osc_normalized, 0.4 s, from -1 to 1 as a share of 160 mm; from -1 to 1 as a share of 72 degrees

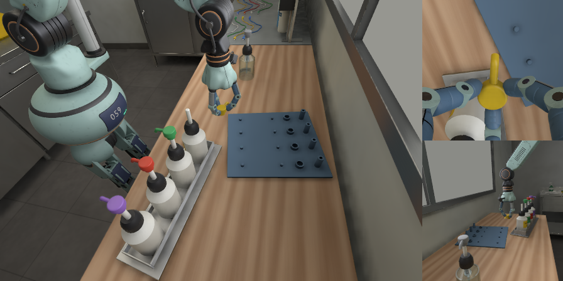R 517 -14 157, -1 1 -100, 69 -72 -1, 25, tips 0 -21 147, 18 10 146, -17 10 146. Base. Camera 642 -504 556, -23 64 -73, 97 23 -10

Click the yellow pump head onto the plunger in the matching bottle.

[-0.072, -0.089, 0.148, 0.006, 0.000, 0.349, 0.86, 0.000, 0.000, 0.000, 0.000, 0.000, 0.000, 0.000, 0.000, 0.000, 0.000, 0.000, 0.000]
